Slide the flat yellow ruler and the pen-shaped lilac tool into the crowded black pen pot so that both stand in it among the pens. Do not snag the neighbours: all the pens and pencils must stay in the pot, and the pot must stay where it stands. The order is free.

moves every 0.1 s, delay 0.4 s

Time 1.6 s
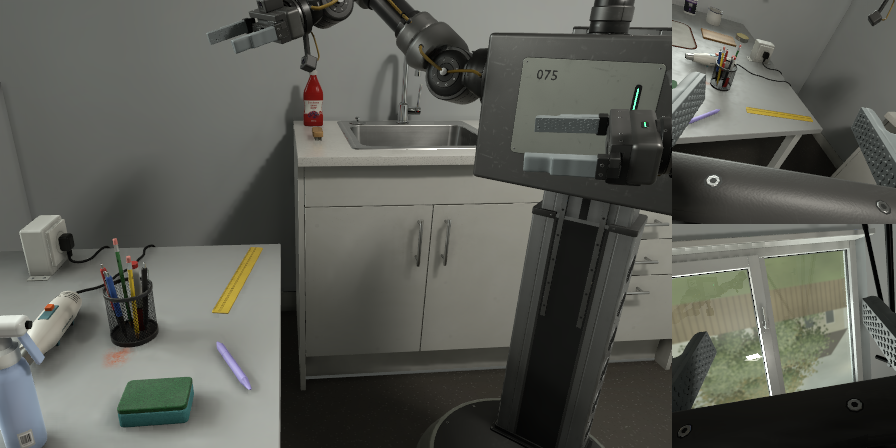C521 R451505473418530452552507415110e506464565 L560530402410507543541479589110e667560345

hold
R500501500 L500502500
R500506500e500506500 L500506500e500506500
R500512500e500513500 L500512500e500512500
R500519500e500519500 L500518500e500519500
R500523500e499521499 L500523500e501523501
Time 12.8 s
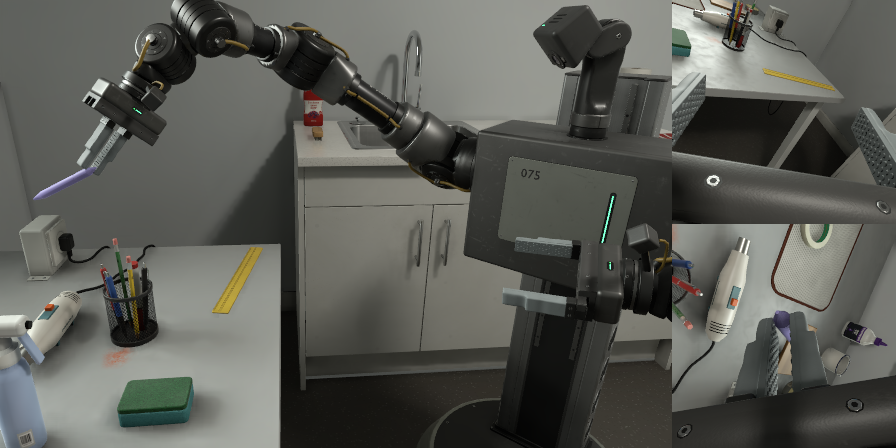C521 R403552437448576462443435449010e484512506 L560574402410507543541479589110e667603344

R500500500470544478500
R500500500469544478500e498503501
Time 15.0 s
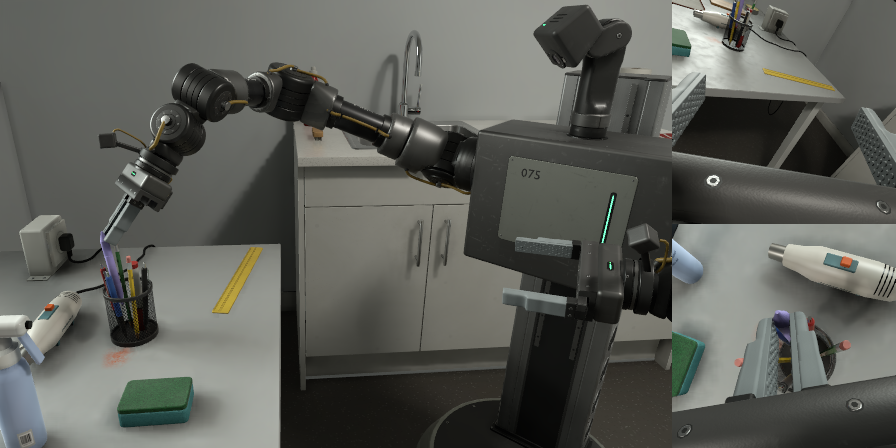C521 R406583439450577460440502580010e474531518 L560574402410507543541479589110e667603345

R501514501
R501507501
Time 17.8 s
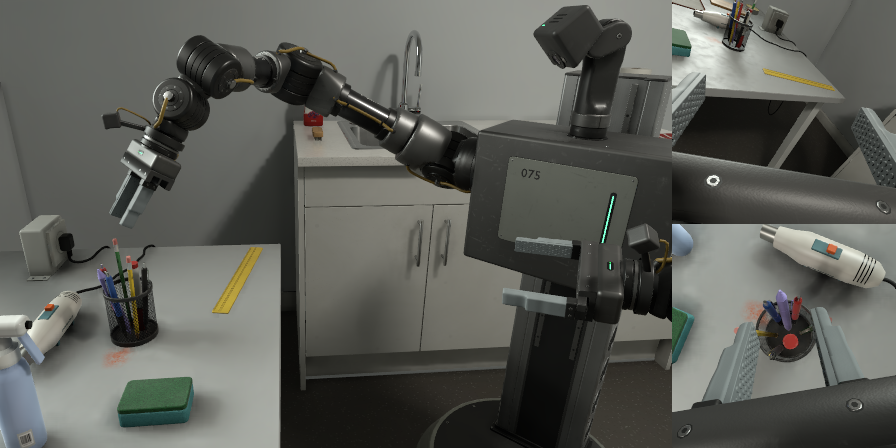C521 R411575444455584470434491575045e478521515 L560574401410507543541479589110e667603345

R523508526517492493500e512482492
R523511528517492493500e511485493
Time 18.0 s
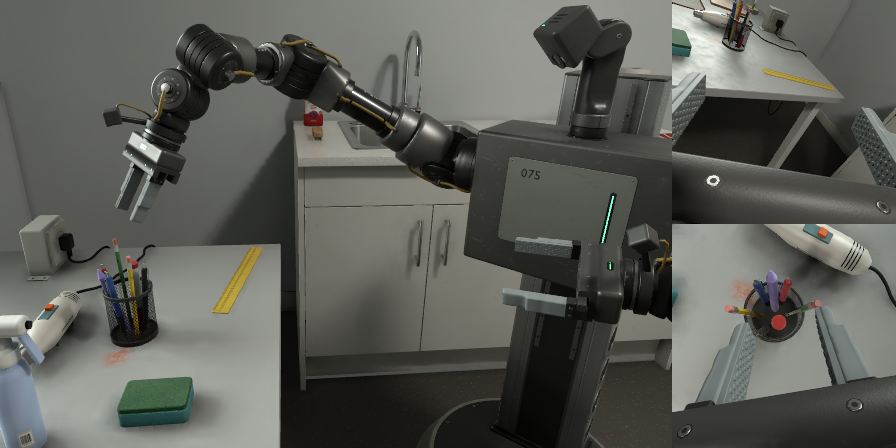C521 R414573447458588479430484570051e480518511 L560574402410507543541479589110e667603345

R524516529516492493500e507490497
R525519529516492492500e507491497
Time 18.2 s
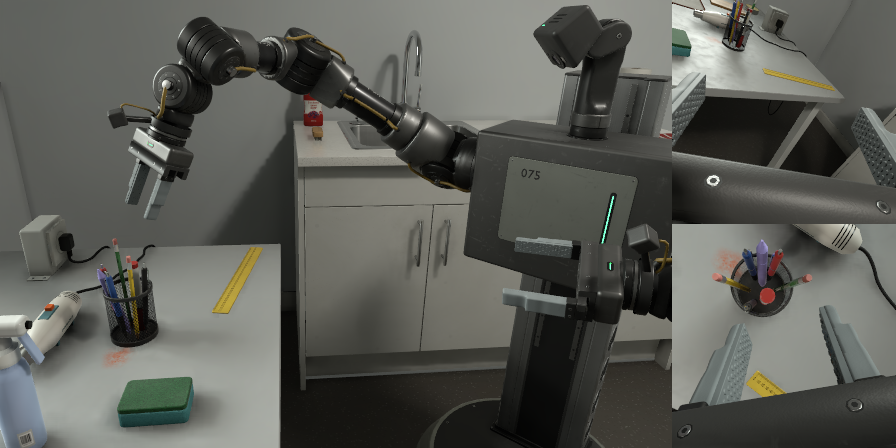C521 R418574452463592487426479564057e482515508 L560574401410507543541479589110e667603345

R524522529515492491500e504494497
R524525529515491490500
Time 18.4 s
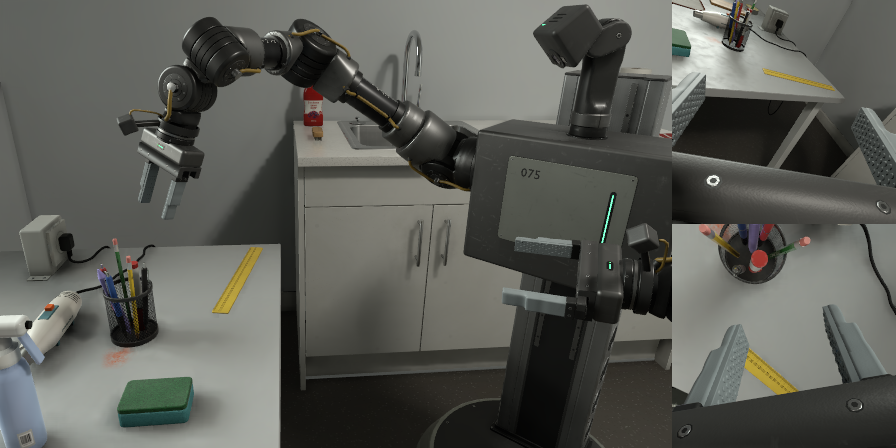C521 R422575457468594496421475557057e484511507 L560574402410507543541479589110e667603345

R524530529515491490500
R523533528514492490500e497505494
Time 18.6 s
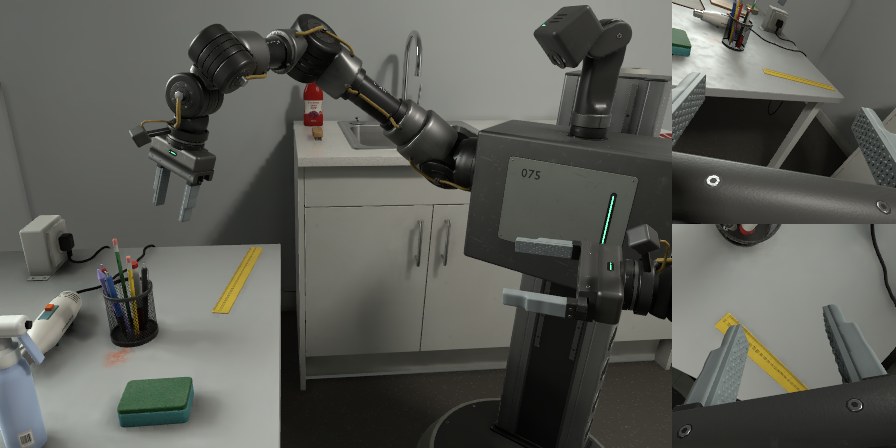C521 R427579463472596505417473549057e486509507 L560574401410507543541479589110e667603345

R521536528514492489500e497506489
R520537526514492488500
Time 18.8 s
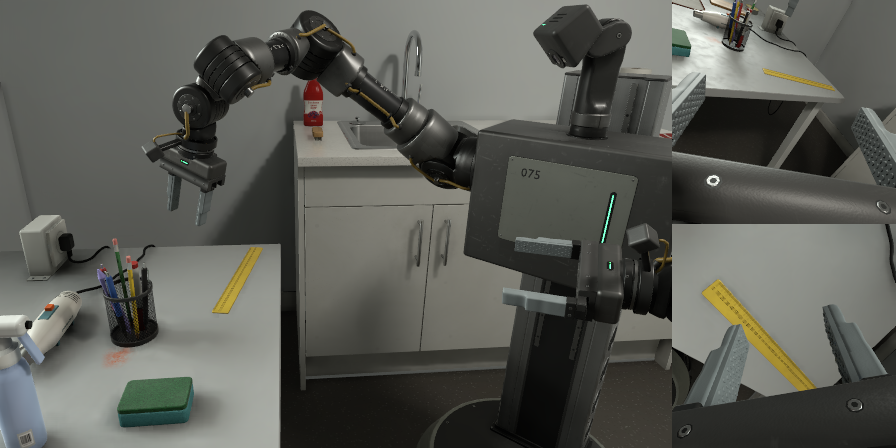C521 R432583469478596514413474541057e487507506 L560574402410507543541479589110e667603345

R518541523513492488500
R515543521512493488500
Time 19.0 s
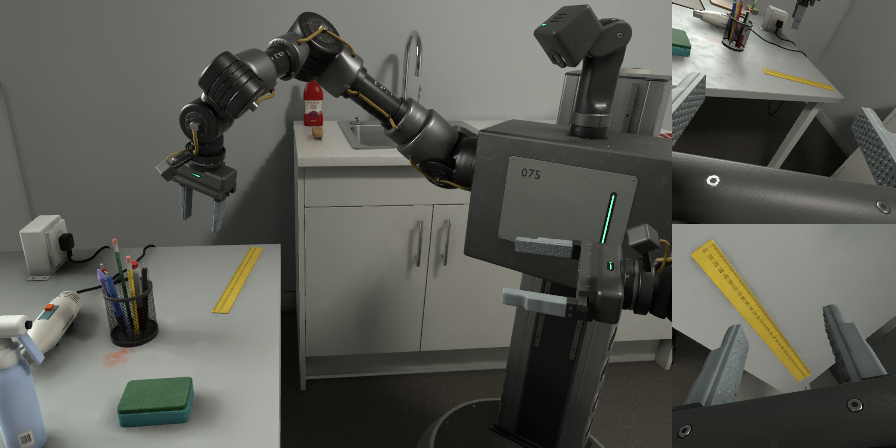C521 R437590475483596523408476532057e487508506 L560574402410507543541479589110e667603345

R510540516510494489500
R507536512509494490500
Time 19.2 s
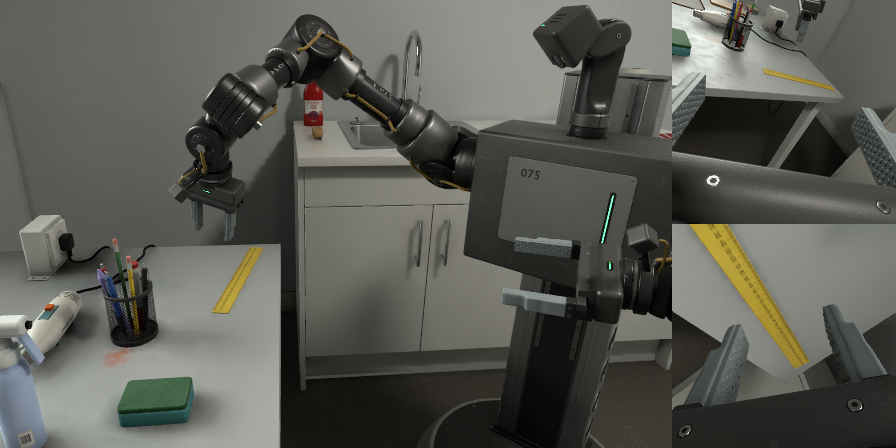C521 R441597481489594531405480525057e486509504 L560574402410507543541479589110e667603345

R505530508507495492500
R503524506505496494500
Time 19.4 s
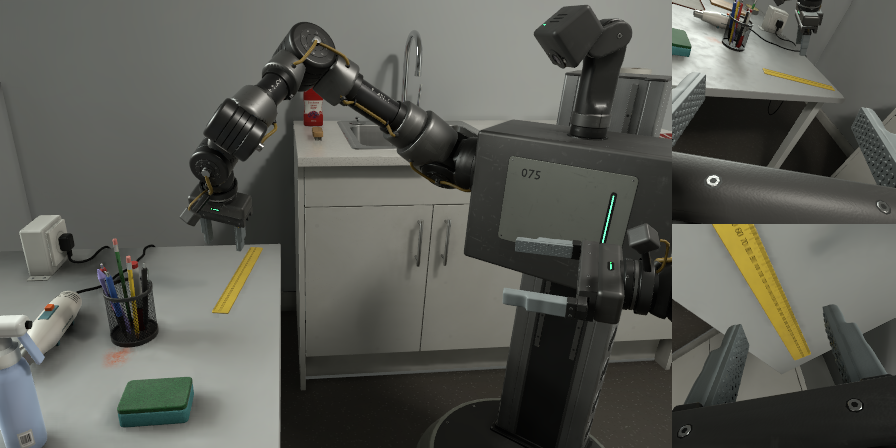C521 R445606485495592539403487518057e484512501 L560574402410507543541479589110e667603345

R501514504503498496500
hold
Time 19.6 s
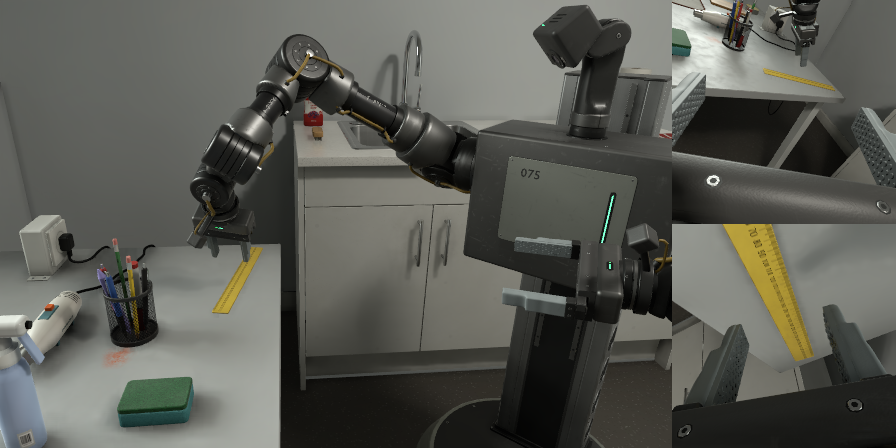C521 R446614488500589546401493513057e482518498 L560574402410507543541479589110e667603345

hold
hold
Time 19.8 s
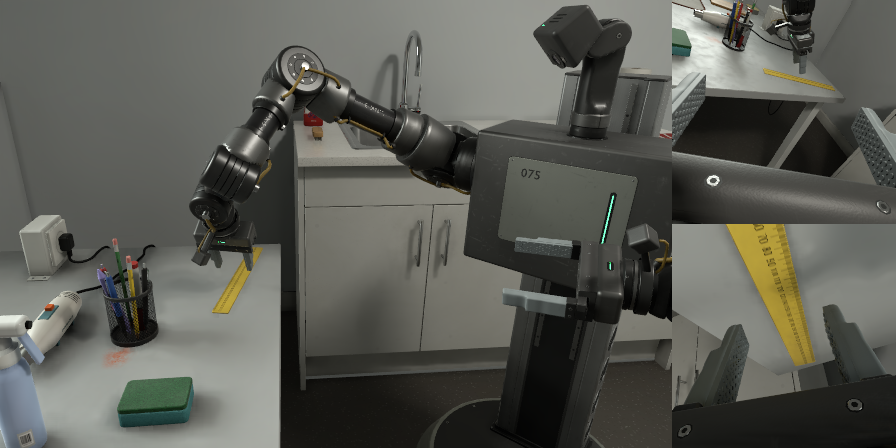C521 R447620490503587550400498510057e480522493 L560574401410507543541479589110e667603345

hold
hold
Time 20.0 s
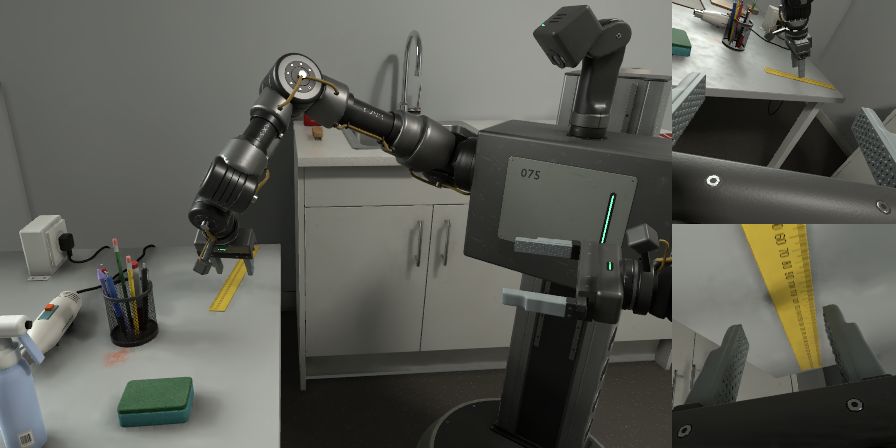C521 R447622491505585552400500508057e479525491 L560574402410507543541479589110e667603345

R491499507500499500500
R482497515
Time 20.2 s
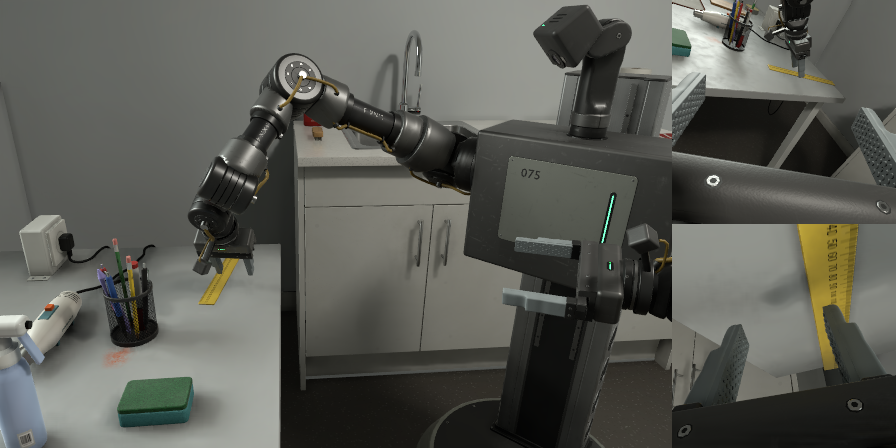C521 R447622491505586552400500508057e479525491 L560574402410507543541479589110e667603345

R477497520500499500500
R478498520500498500500
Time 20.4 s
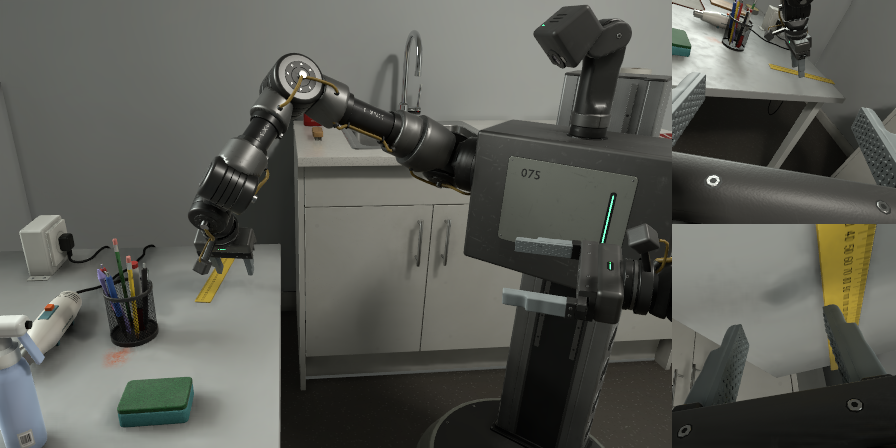C521 R447622491505586552400500508057e479525491 L560574402410507543541479589110e667603345

R482501516
R486503512500499501500
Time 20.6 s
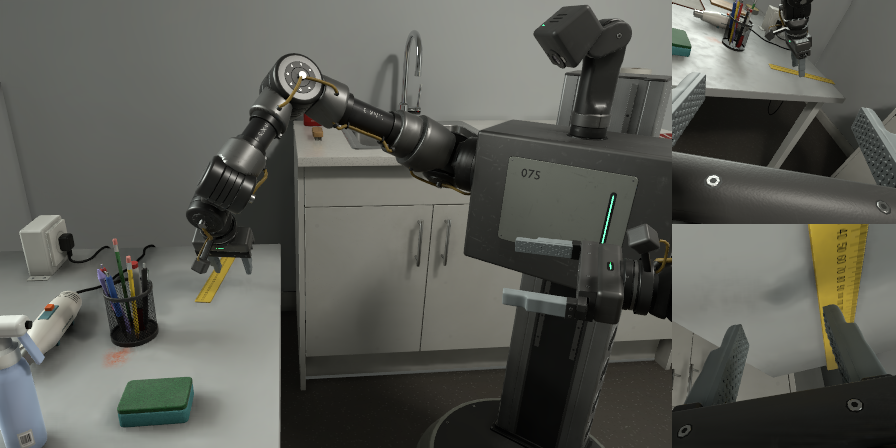C521 R445622492504585552400500508057e479525491 L560574401410507543541479589110e667603345

R492503507
hold
